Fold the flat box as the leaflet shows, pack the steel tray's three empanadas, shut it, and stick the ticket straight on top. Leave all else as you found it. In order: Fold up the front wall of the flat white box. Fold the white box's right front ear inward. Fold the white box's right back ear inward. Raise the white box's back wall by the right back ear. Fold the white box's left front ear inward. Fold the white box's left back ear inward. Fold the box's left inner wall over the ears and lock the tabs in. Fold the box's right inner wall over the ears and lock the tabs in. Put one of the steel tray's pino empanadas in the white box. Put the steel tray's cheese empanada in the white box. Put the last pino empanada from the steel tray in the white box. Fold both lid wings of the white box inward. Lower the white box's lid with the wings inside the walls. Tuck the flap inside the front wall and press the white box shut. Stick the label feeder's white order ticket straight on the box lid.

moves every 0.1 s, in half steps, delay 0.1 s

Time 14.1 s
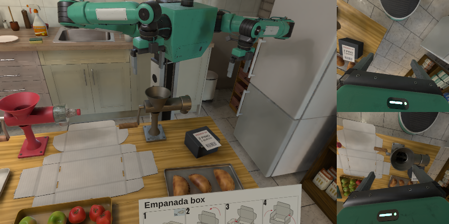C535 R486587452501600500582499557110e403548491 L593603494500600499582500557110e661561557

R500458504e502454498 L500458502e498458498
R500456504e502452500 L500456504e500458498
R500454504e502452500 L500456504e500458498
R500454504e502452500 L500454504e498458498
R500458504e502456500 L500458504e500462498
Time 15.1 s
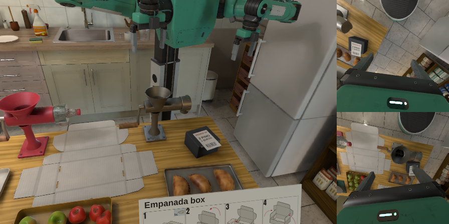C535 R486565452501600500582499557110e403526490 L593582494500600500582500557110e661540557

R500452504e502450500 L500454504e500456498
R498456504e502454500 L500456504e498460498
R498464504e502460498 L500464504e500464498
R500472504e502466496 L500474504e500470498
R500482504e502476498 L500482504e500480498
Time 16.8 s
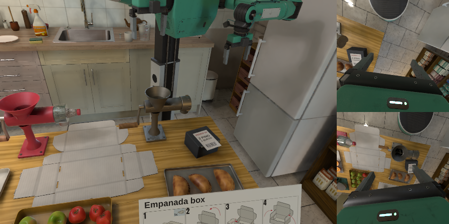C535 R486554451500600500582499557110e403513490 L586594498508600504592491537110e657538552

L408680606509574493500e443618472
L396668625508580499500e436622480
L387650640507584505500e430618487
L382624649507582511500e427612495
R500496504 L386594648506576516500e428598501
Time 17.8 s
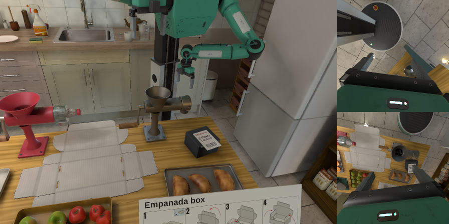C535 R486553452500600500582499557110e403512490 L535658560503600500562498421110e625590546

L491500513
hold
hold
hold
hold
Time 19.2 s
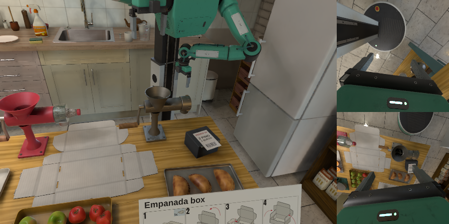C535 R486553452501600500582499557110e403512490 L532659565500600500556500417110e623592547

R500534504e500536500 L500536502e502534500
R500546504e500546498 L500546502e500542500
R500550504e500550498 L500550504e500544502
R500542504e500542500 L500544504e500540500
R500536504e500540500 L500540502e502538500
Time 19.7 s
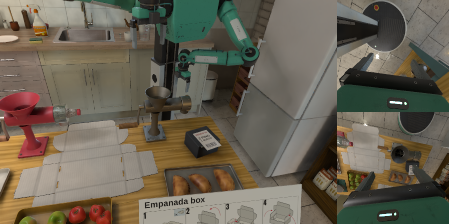C535 R486564452500600500582499557110e403522490 L532668565500600500556500417110e623601548

R500534504e500536500 L500536502e502538498
R500538504e500540500 L500538502e502540500
R500538504e500540500 L500538502e502538500
R500528504e502532500 L500530502e502534498
R500512504e502518502 L500514504e501524494
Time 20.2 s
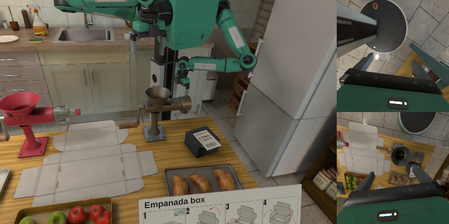C535 R486574452501600500582499557110e403533490 L532679564500600500556500417110e623611548

Re502504502
R500498504
L500500502
hold
hold
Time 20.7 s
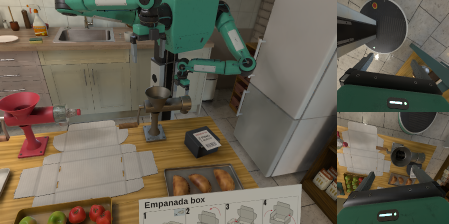C535 R486576452500600500582499557110e403535490 L532681565500600500556500417110e623615547

L500500500500500502500
L496498496496500504500
L487498489493500509500
L478498482489500513500e501490494
L471494475486502518500e503486490
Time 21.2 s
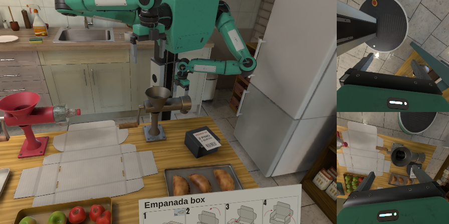C535 R486576452501600500582499557110e403535490 L531681563497600498556500417110e623615547

L465490467482504524500e505484491
L456486462481506528500e507484491
L449478457477508532500e507482491
L441468456474510537500e507480489
L435458458472514541500e509476489
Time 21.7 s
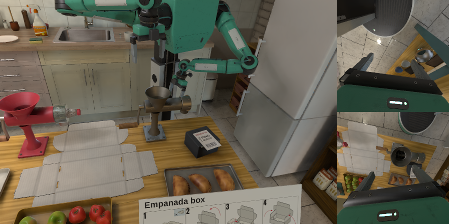C535 R486576452501600500582499557110e403535490 L521678554475595483553499415110e624611545

L432446465472520543500e511474489
L431436471470526545500e511472489
L432426483469534547500e513470489
L436418500467540548500e513468487
L442414522466548546500e513466487
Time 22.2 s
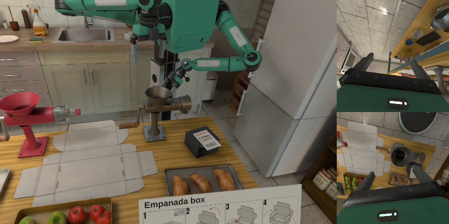C535 R486576452501600500582499557110e403535490 L503663545436571471535493407110e626604542

L452414543468556541500e511464489
L466422564468562537500e513464489
L484434584467568531500e511464489
L504448600468572525500e511464489
L525466606472576517500e511464491
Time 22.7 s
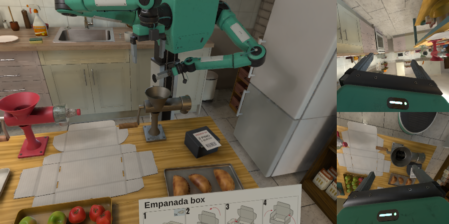C535 R486576452501600500582499557110e403535490 L492643557407537498490469405110e629594538

L545488610473578509500e507468493
L563506604476578498500e507470493
L577526589477572486500e506476495
L585540566477564476500e506482497
L589550541477556468500e504488498
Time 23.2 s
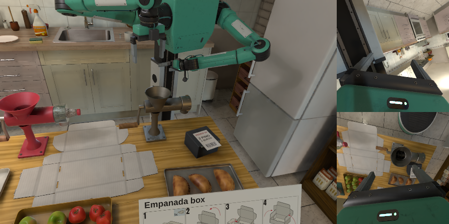C535 R486576452501600500582499557110e403535490 L505641584423540550436450442110e630585535

L588558517474544458500e502494498
L586562491471532453500e500496498
L579560466465520451500e500498500
L571556445461510452500e498498498
L563548427457500452500e498502498
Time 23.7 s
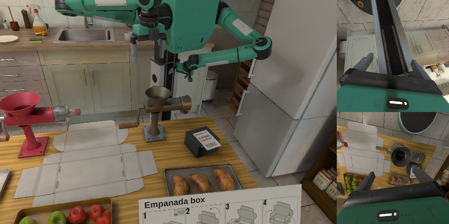C535 R486576452500600500582499557110e403535490 L527656585466575557406471481110e631583535

L558538416453492456500e498500498
L551526408450488463500e498498498
L545514405450484467500e498498498
L539504408451480473500e498500500
L534496414453478477500e498500498
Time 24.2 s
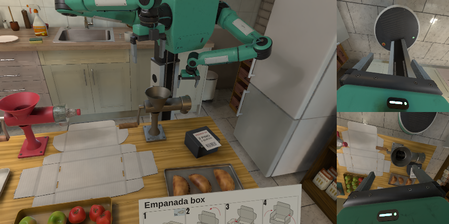C535 R486576452500600500582499557110e403535490 L542665562496598519402500480110e631583535

L528490421456478482500e496500498
L521484430460480486500e498502498
L518480440465480489500e498500498
L515482452471482493500e500498498
L512484463476488496500
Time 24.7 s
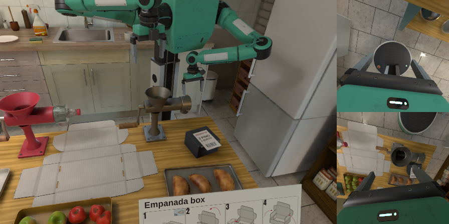C535 R486576452501600500582499557110e403535490 L550663542512598482408504460110e631583535

L507486473482492498500
L505490485490494497500e500504500
L502496496496496498500e500506502
hold
hold
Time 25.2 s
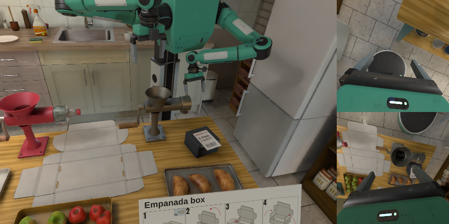C535 R486576452501600500582499557110e403535490 L552660535516594470412500453110e631583535

hold
L500498502
B500498499
B501492498
B502485496
B502477494
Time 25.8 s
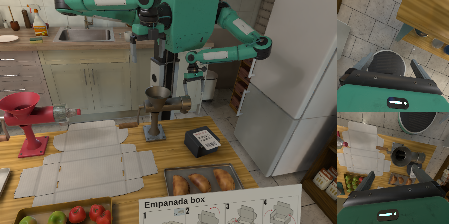C535 R485576451500600500582500557110e402535490 L551660534516594470412500453110e629583534

B503471492
B503464491
B504458489
B504452488
B505448487
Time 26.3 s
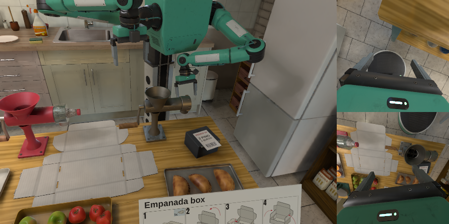C535 R468576442500600500584499555110e386536483 L536660522515594470410500456110e615583520

B505443485
B506439484
B506436483
B506435483
B505434483
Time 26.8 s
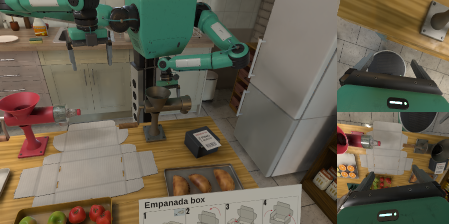C535 R436576425501600500587499550110e356536471 L508660502514594469408500461110e586583495

B506433483
B506433482
B506434482
B505436483
B505439485
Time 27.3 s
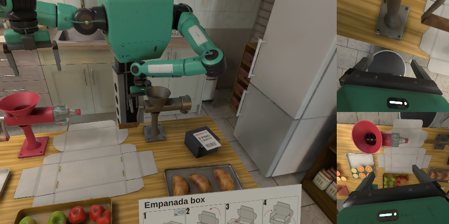C535 R397576409501600500590499544110e320535459 L474660481512594468406500467110e552583469

B505443485
B505447486
B505452487
B504457489
B503463490
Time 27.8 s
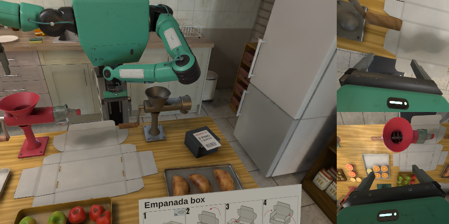C535 R364576397501600500592499539110e290535452 L445660465510594468404500472110e522583449

B503469492
R503496506 B503476494
B502484496
B501491498
hold
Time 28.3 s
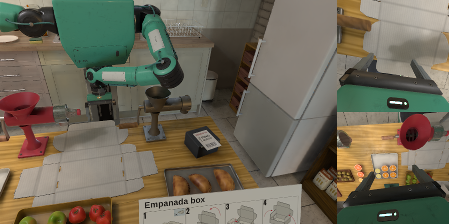C535 R346576391501600500593499537110e275535448 L430660457509594467403501474110e507583439

hold
hold
hold
hold
hold
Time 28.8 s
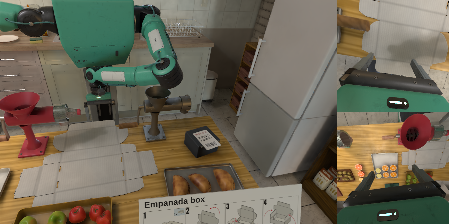C535 R346576391501600500593499537110e274535448 L429660457509594467403500474110e506583438

R507500505502502496500
R515504509503506492500
R523510510507510485500e498512498
R533514511512512477500e496514500
R546514513515518468500e496526498
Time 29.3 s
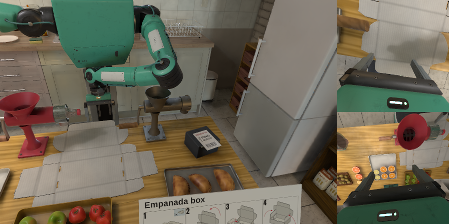C535 R349578392507600503594493533110e274537448 L429660457509594467403500474110e506583438

R556514514520524462500e494540497
R566510515526528457500e495542494
R578504514533532450500e499546490
R586494511539536448500e499556488
R591482505547540445500e502564484
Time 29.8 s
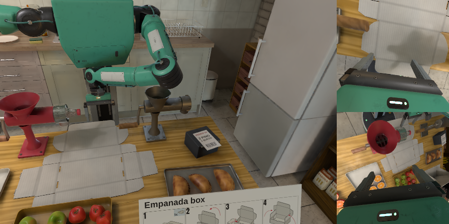C535 R364581395544588518589455506110e272547447 L429660457509594467403500474110e506583438

R594472499556542442500e504572481
R595460486566544441500e510572477 Le500500500
R594448474576546440500e517574472
R592440459589546441500e525578465
R583444441599542444500e532576461
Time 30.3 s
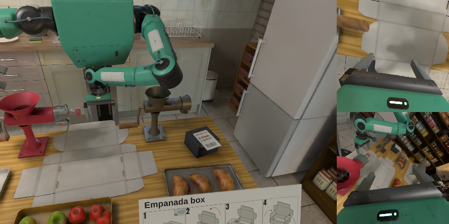C535 R388573392588540527548432445110e274564441 L429660457509594467403500474110e506583438

R577450426607536449500e538570456
R575466410616532454500e547568449
R576488398623528459500e553566446
R583520391627524465500e562560441
R594556392630520473500e570554439
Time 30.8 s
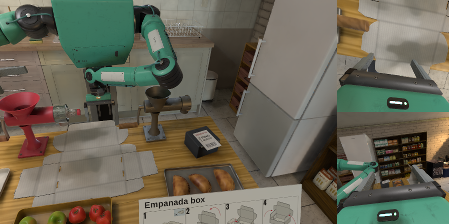C535 R408563370598479503505508400110e285582429 L429660457509594467403500474110e506583438

R607596405631516483500e578548436
R621636425630516497500e584540435
R628670455626514511500e590528435
R628688493619510524500e594516436
R619696528612508535500e596504436
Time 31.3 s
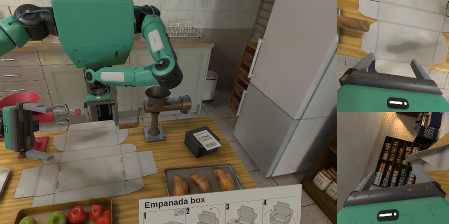C535 R437591346593490463498595470110e305593413 L429660457509594467403500474110e506583438

R602690556603508544500e596490438
R573672567594510551500e596474440
R545644570582512556500e593456442
R516616563568514559500e587444447
R493586551556516559500e584438453
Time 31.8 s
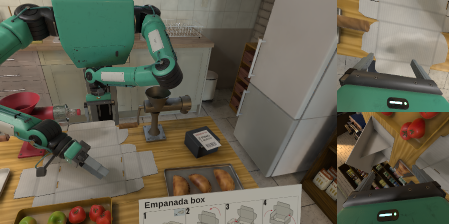C535 R461639358579556477464574557110e330590397 L429660457509594467403500474110e505583438

R476560537546518556500e575436462
R464538526537520553500e565440471
R457522516529522549500e562438476
R455510511523522548500e558438480
R454500505517522545500e549448487
